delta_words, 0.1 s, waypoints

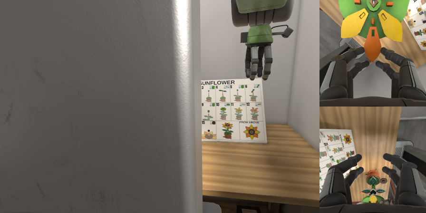R 313 82 634, 0 100 0, -24 0 -97, 49, tips 18 -33 147, 18 32 147, -18 32 146, -18 -32 147. L 60 111 621, 0 100 0, 85 0 53, 35, tips 19 24 146, 18 -26 146, -18 -16 144, -18 15 144. Base. Camera 402, -2 26 97, 100 7 0

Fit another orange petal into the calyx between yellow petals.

R down 1t500500500i500501500m500499500r500500500 L left 9 down 3 away 12 tipaway 0 close 15t500492498i500511497m500500500r500500500 B500500500
